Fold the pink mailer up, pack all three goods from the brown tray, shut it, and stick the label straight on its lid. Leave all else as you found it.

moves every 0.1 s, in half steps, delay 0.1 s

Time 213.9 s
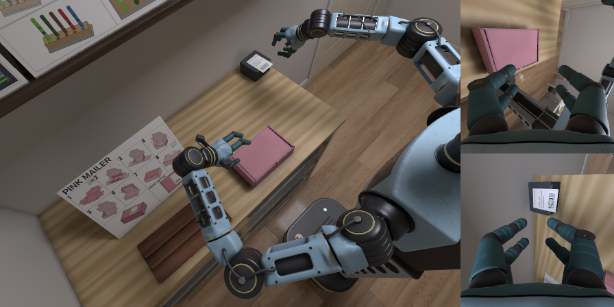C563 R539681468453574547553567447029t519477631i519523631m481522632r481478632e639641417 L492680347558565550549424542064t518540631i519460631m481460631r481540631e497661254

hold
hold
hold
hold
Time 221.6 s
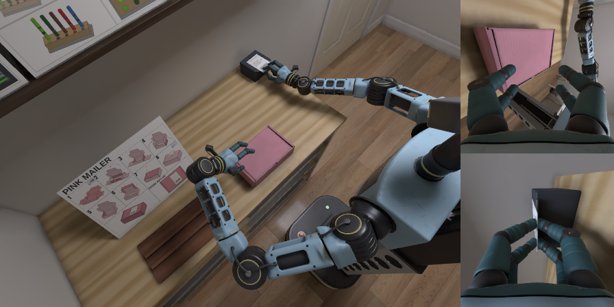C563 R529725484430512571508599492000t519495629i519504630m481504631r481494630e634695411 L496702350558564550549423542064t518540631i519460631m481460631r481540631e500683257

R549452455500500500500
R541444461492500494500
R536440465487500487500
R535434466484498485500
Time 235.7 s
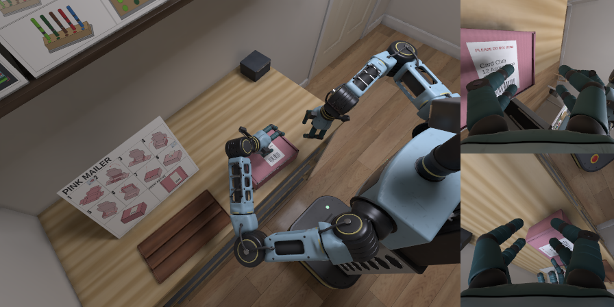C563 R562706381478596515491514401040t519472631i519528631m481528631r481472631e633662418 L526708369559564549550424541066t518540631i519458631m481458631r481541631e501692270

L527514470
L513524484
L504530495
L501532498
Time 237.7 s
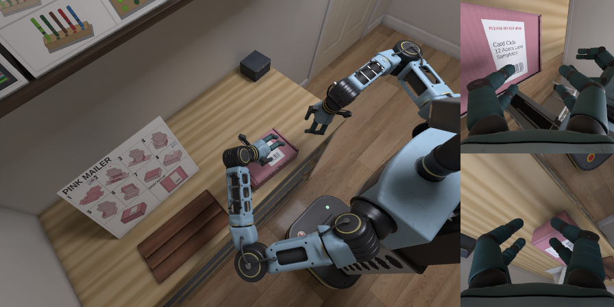C563 R564706383479597513488511401040t519472631i519528631m481528631r481472631e638663419 L524707360560566546554425537065t518540631i519459631m481459631r481541631e501689261

L388488407505518517500
L389488408505518517500e500462462
L389488408502518517500
L388488407502518517500
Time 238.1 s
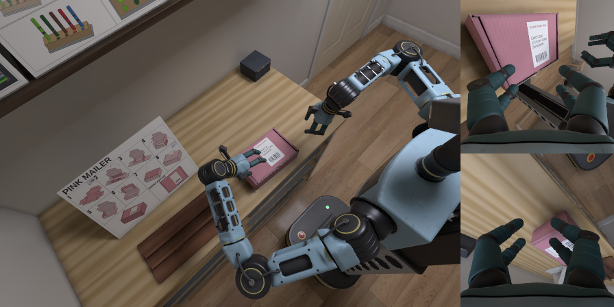C563 R564706383479597513488511401040t519472631i519528631m481528631r481472631e638663419 L505705344558570543564429529065t518540631i519459631m481459631r481541631e502683252

L388488407503518518500
L406490419503516515500
L440494447
hold
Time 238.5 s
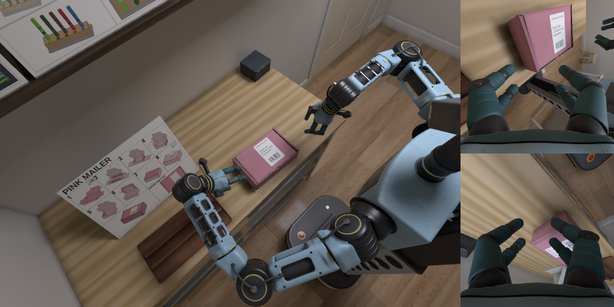C563 R564706383479597514488511401040t519472631i519528631m481528631r481472631e638663419 L486704329555574539573435521065t518540631i519459631m481459631r481541631e502679249

hold
hold
hold
hold
hold
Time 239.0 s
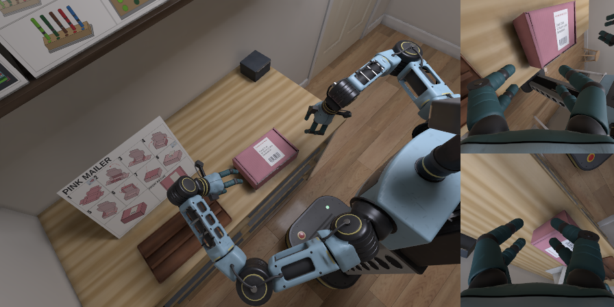C563 R564706383479597514488511401040t519472631i519528631m481528631r481472631e638663419 L483703326554575537575436519065t518540631i519459631m481459631r481541631e501679249

R504498498
R505498497
hold
hold
hold
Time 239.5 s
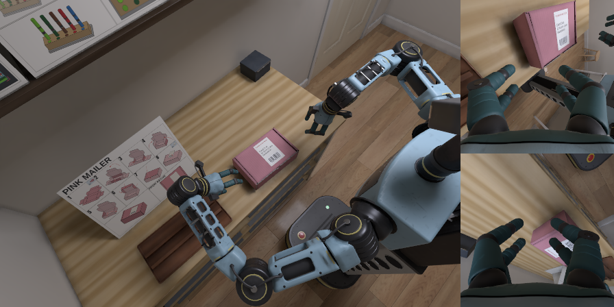C563 R564706383479597514488511401040t519472631i519528631m481528631r481472631e638663419 L483703326554575537575436519065t518540631i519459631m481459631r481541631e501679249

hold
hold
hold
hold
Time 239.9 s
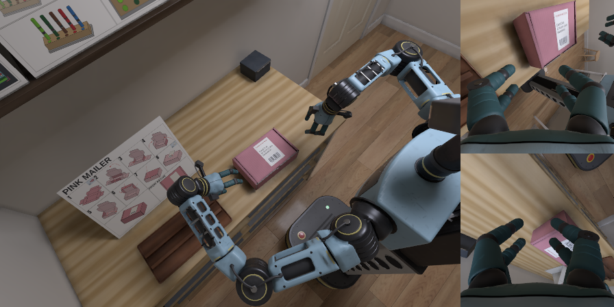C563 R564706383479597514488511401040t519472631i519528631m481528631r481472631e638663419 L483703326554575537575436519065t518540631i519459631m481459631r481541631e501679249

hold
hold
hold
hold
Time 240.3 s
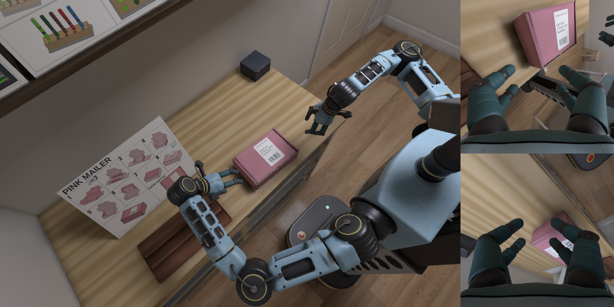C563 R564706383479597514488511401040t519472631i519528631m481528631r481472631e638663419 L483703326554575537575436519065t518540631i519459631m481459631r481541631e501679249

done
